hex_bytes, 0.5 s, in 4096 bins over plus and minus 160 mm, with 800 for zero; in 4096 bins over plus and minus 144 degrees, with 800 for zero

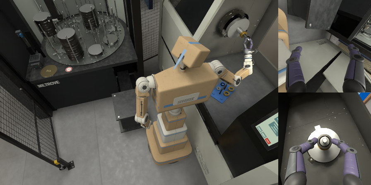R 924 1086 1314, 4 -55 83, 90 39 21, 36, tips 0 -27 145, 0 26 146. L -49 1658 893, -7 60 80, -53 -70 48, 126, tips 0 75 146, 0 -74 147. Base. Camera 2433, -5 82 57, 100 6 0

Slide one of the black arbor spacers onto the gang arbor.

6A78059C9800800800D3A8008008008008008007FF802805800800800000800800800800800800800800800
